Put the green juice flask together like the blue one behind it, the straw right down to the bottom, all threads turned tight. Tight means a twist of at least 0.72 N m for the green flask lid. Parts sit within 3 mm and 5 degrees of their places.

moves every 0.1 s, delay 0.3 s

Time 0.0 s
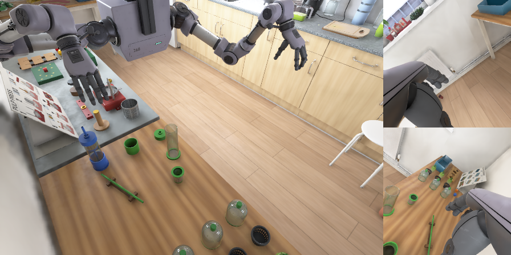C545 R423601392500600500562500421096t515488623i526605624m505606625r484606622l460602603e332578424 L610617470500600500438500579096t515512623i526395624m505394625r484394622l460398603e557631520

hold
B500502498
B501506494
B502513487
B503520480
B505527473
B506534467
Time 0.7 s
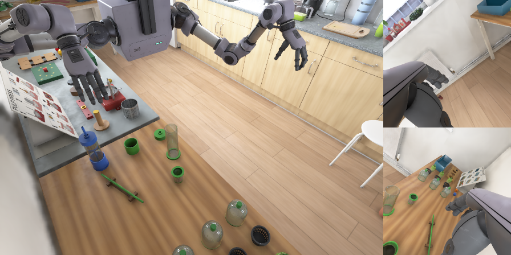C545 R422601394500600500560500420096t515488623i526605624m505606625r484606622l460602603e332578427 L611617468500600500439500580096t515512623i526395624m505394625r484394622l460398603e559631519

B507541461
B508546456
B510551450
B512556444
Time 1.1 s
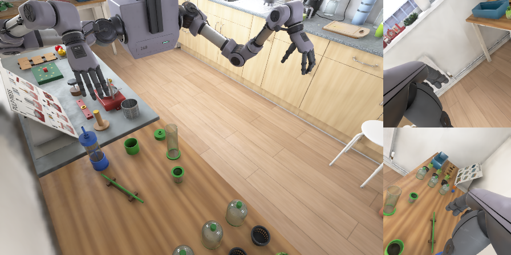C545 R423601401500600500553500415096t515488623i526605624m505606625r484606622l460602603e336579443 L618617459500600500447500585096t515512623i526395624m505394625r484394622l460398603e570631514

B513561440
B513565436
B514567433
B515569431
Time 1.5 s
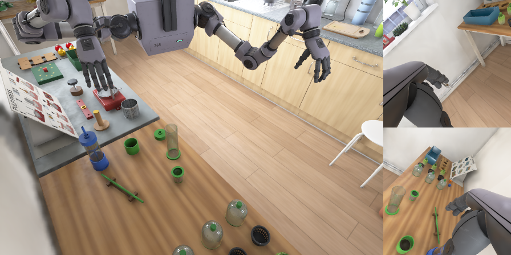C545 R426601414500600500539500408096t515488623i526605624m505606625r484606622l460602603e346579469 L627617441500600500461500592096t515512623i526395624m505394625r484394622l460398603e588631503

B516573427
B516575426
B516575426
B517577424
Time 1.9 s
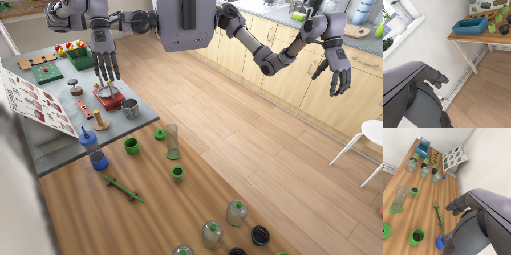C545 R431601430501600500521500402096t515488623i526605624m505606625r484606622l460602603e364579499 L634617417500600500479500598096t515512623i526395624m505394625r484394622l460398603e608631486

B517577424
B516575425
B515573427
B515570430
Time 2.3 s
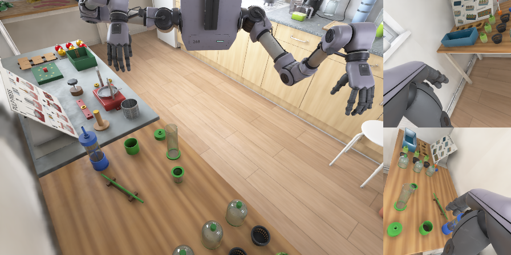C545 R442601446501600500499500400096t515488623i526605624m505606625r484606622l460602603e390579528 L637617390500600500501500600096t515512623i526395624m505394625r484394622l460398603e626631462

B515569432
B514566435
B512561440
B511558443
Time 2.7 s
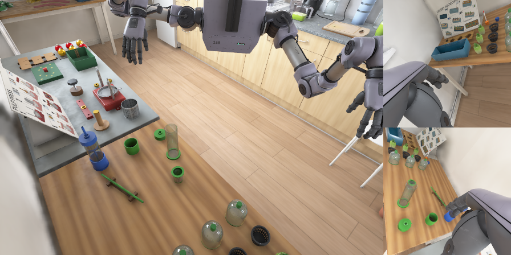C545 R454601459501600500479500402096t515488623i526605624m505606625r484606622l460602603e420579549 L633617364500600500521500598096t515512623i526395624m505394625r484394622l460398603e638631437

B510553448
B509547453
B508541458
B507536464
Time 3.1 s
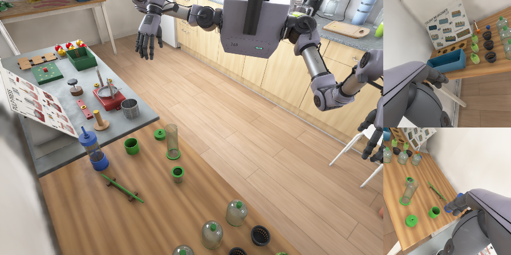C545 R466601467501600500463500407096t515488623i526605624m505606625r484606622l460602603e447579562 L628617344500600500536500593096t515512623i526395624m505394625r484394622l460398603e643631416

B505530471
B504523478
B502516484
B501509491
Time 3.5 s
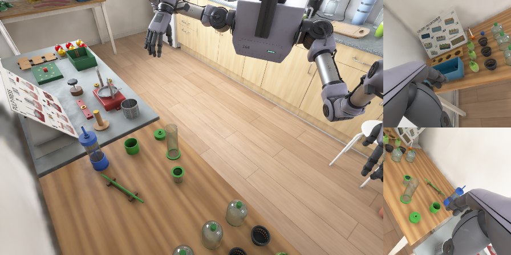C545 R474601471500600500454500411096t515488623i526605624m505606625r484606622l460602603e465579567 L621617332500600500546500589096t515512623i526395624m505394625r484394622l460398603e645631401

hold
hold
hold
hold
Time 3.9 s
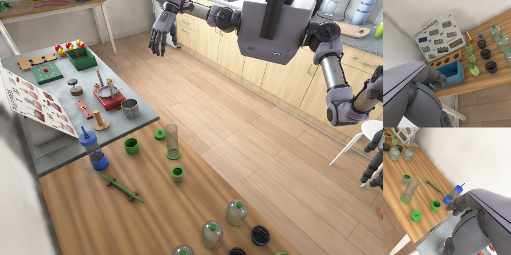C545 R476601472500600500451500413096t515488623i526605624m505606625r484606622l460602603e471578569 L620617328500600500549500587096t515512623i526395624m505394625r484394622l460398603e645631397

hold
hold
Rr501494501l500499500
Rr503467498l504482506
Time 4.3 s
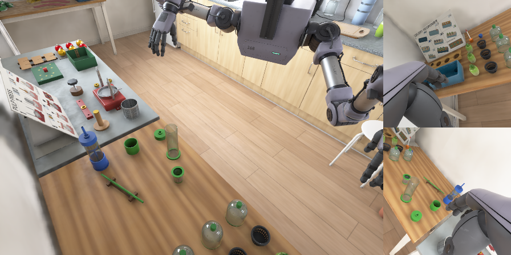C545 R476601472500600500451500413096t515488623i526605624m505606625r484606622l460602603e470578569 L619617329500600500549500587096t515512623i526395624m505394625r484394622l460398603e645631397

Rr505439474l510452499
Rr504447453l512440473
Rr501473451l507460454
Rl502486461
hold
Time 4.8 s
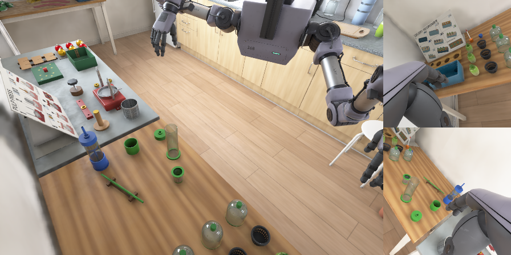C545 R476601472500600500451500413096t515488623i526605624m505606625r489545596l471551600e470578569 L620617329500600500549500587096t515512623i526395624m505394625r484394622l460398603e645631397

Rr500500496l500500494
R500500498499501498500t500503501i500497501m500497500r500500498
R501501495497504493500t500506501i499494501m500493500
R502503489495508486500t500509501i499491501m500491500
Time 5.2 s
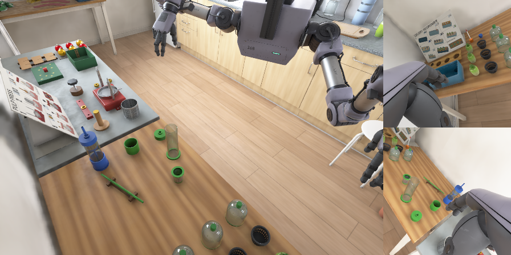C545 R476601472500600500451500413096t515488623i526605624m505606625r489540567l473537561e470578569 L620617329500600500549500587096t515512623i526395624m505394625r484394622l460398603e645631397

R503505482492512478500t500504501i500495500m500495500
R502505480491515473500t500504500i500497500m500496500e490534483
R502505478491515472500t500508501i500498500m500496500r500500499e486552476
R502504479492515473500t500499500i500500499m500499500r500499500e493533483
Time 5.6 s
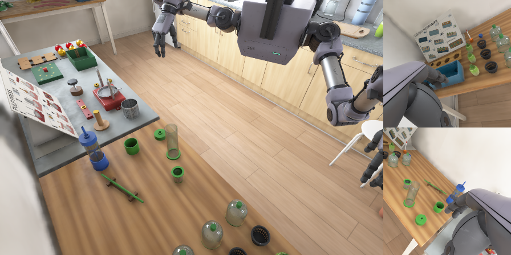C545 R477602468518598492443504418087t515496625i525596626m505598625r489540566l473537560e469581567 L619617329500600500549500587096t515512623i526395624m505394625r484394622l460398603e645631397

R501505478493516471500t500499500i500499500m500499500r500500501e498518492
R500505477493518467500r500500501e499516495
R499505474493520464500e499524492
R497506473493521462500
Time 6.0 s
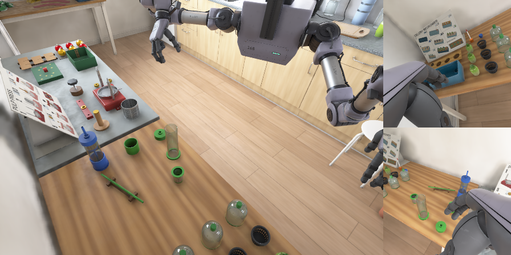C545 R479603458551582474431521431083t515497625i525595625m505595625r489540566l473537560e466595561 L619617329500600500549500587096t515512623i526395624m505394625r484394622l460398603e645631397

R495507472494521459500
R493507473495521459500i500501500
R492507474496521457500
R490508476497520457500
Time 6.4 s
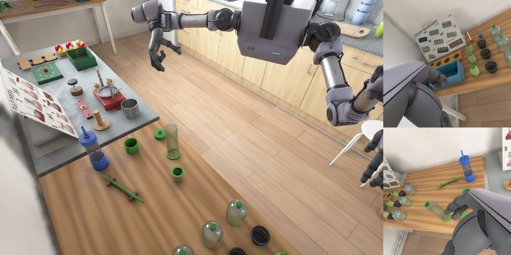C545 R479604447575543449433553447082t515498625i525595626m505595625r489540567l473537560e466606557 L619617329500600500549500587096t515512623i526395624m505394625r484394622l460398603e645631397

R487509478497519457500
R486509479497518456500
R484510481497517455500
R482512482497517454500
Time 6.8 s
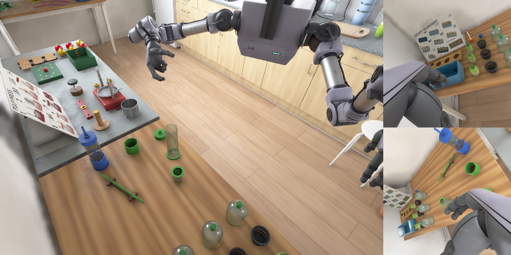C545 R475605436568494427463583459083t515498625i525595626m505595625r489540567l473537560e469622552 L619617329500600500549500587096t515512623i526395624m505394625r484394622l460398603e645631397

R481512485497516454500
R480513487496515453500
R480513489495513454500
R479515491495513453500
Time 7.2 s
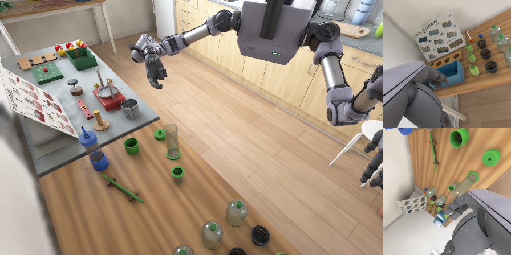C545 R466608428532457416512590458083t515498625i525595626m505595625r489540567l473537560e475637548 L619617329500600500549500587096t515512623i526395624m505394625r484394622l460398603e645631397

R478515493494512453500
R477515495492511453500
R477515497491510454500
R477517498490510452500
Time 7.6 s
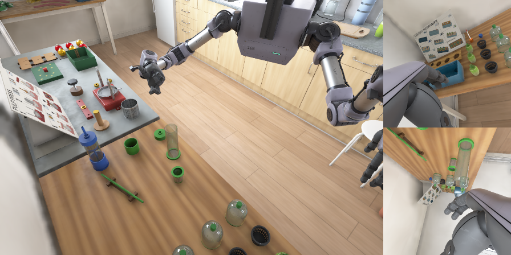C545 R455614424483445418556563446083t515498625i525595626m505595625r489540567l473537560e484649545 L620617329500600500549500587096t515512623i526395624m505394625r484394622l460398603e645631397

R478517499490509454500
R478518500489509454500
R478518500488509454500
R479519500488509453500
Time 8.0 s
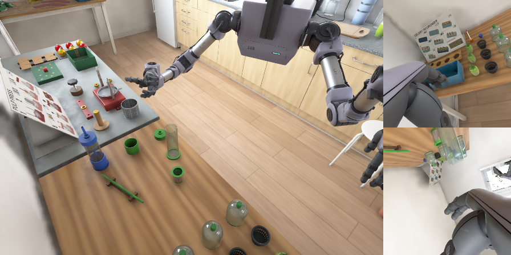C545 R444621424440461430573509432083t515498625i525595626m505595625r489540567l473537560e494659540 L620617329500600500549500587096t515512623i526395624m505394625r484394622l460398603e645631397

R481518498488508454500
R482518498488507454500
R484519496488507456500
R486520496488506456500
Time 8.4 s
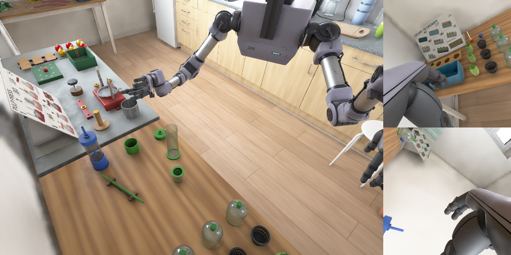C545 R434631424418500442551454428083t515498625i525595626m505595625r489540567l473537560e501665534 L620617329500600500549500587096t515512623i526395624m505394625r484394622l460398603e645631397

R489521494489506455500
R491522493489506455500
R493522492489507455500
R495523492489507456500
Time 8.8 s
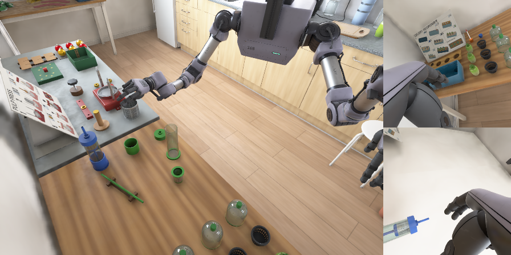C545 R429641423427541445505423436083t515498625i525595626m505595625r489540567l473537560e505667527 L620617329500600500549500587096t515512623i526395624m505394625r484394622l460398603e645631397

R496524492489509455500
R498526493489510455500
R501527492489512456500
R502528492489513456500
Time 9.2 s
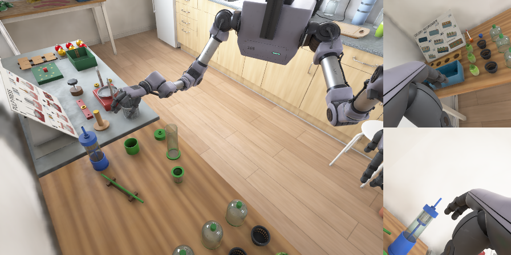C545 R428652419459570442449429452083t515498625i525595626m505595625r489540567l473537560e505666520 L619617329500600500549500587096t515512623i526395624m505394625r484394622l460398603e645631397

R504528491491513459500
R505527492493514461500
R506524493495512468500
R505516495497508479500
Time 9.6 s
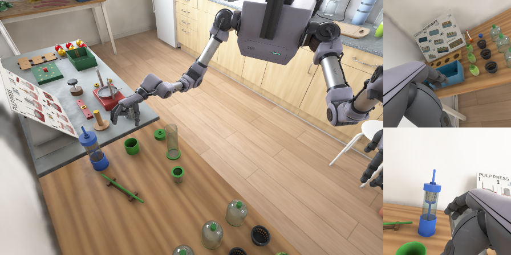C545 R430664415493575434410468472083t515498625i525595626m505595625r489540567l473537560e504665513 L620617329500600500549500587096t515512623i526395624m505394625r484394622l460398603e645631397

R503508498499504489500
R501503499500502496500
R500500500
hold
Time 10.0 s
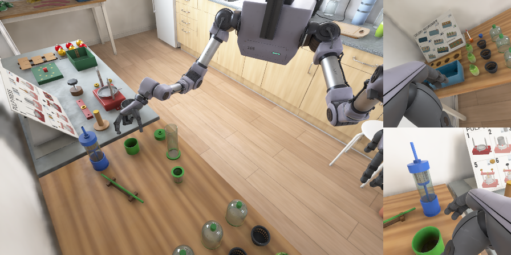C545 R433671413510571430401500485083t515498625i525595626m505595625r489540567l473537560e504664509 L619617329500600500549500587096t515512623i526395624m505394625r484394622l460398603e645631397

hold
hold
R500503497
R501507493
R502512487
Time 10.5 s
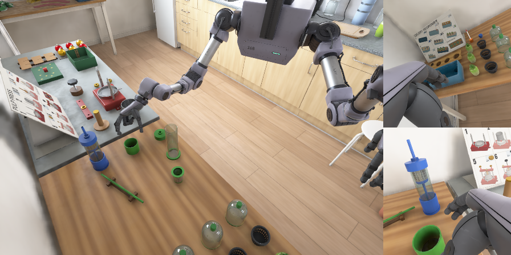C545 R433671413510571430401500486083t515498625i525595626m505595625r489540567l473537560e504664509 L619617329500600500549500587096t515512623i526395624m505394625r484394622l460398603e645631397

R502517484
R502518483
R502517484i500499500m500498500
R502512488t500503500i500497500
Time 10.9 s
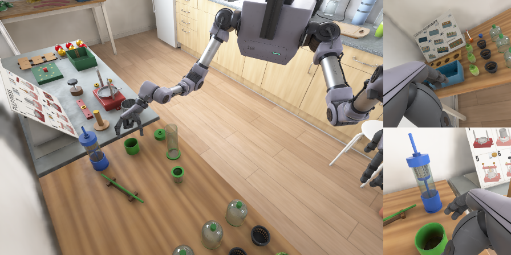C545 R433676409510571430401500486083t515498625i525595626m505595625r489540567l473537560e506664505 L620617329500600500549500587096t515512623i526395624m505394625r484394622l460398603e645631397

R501507492m500498500
hold
Rt500502500i500499500m500497500r500500499
Rt500499500m500499500
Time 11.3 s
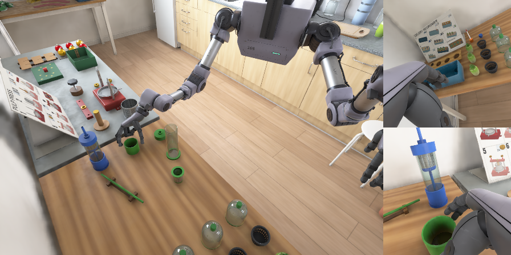C545 R434681403510571430401500486078t515500625i525593626m505593625r489540567l473537560e509663500 L620617329500600500549500587096t515512623i526395624m505394625r484394622l460398603e645631397

Rt500502500i500496500m500497500
Rt500505500i499493500m500494500
Rt500509500i499491500m500491500
Rt500509500i499490500m500490500
Rt500509500i499490500m500495500
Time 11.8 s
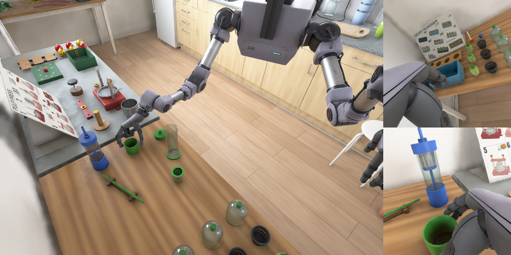C545 R434681403510571430401500486071t515503625i524588626m505589625r489540566l473537560e509663500 L619617329500600500549500587096t515512623i526395624m505394625r484394622l460398603e645631397

Rt500508500i500496500m500495500
Rt500500499i500499500m500499500
Rt500507499i500496499m500496499r500500498l500501498
R500501500t501514499i499492499m500493498r500500497l500500497
Rt501516499i499492499m500493498r500500497
Rt501518498i499489499m500491499r500500497l500500498
